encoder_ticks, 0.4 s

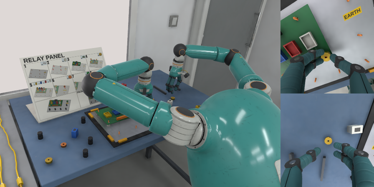R joints 120 66 -74 103 102 -93 -36, 512 -156 63, 1 0 -100, -18 98 0, 30, tips 0 -24 146, 12 23 147, -12 23 147. L joints 121 65 -74 117 102 -90 141, 445 118 46, 1 0 -100, -48 -88 0, 13, tips 0 15 145, 12 -15 146, -12 -16 146. Torso joints 355. Base. Camera -304 712 623, 70 -54 -46, -58 -81 8
3416,2802,1207,3220,3209,990,1639,30,0,-24,146,12,23,147,-12,23,147,3420,2785,1205,3376,3213,1023,3648,13,0,15,145,12,-15,146,-12,-16,146,355,0,0,2048

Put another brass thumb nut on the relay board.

3420,2803,1208,3220,3211,987,1639,31,0,-25,146,12,23,147,-12,23,147,3398,2784,1239,3379,3209,1003,3099,0,0,-8,134,12,2,139,-12,2,139,353,0,0,2048
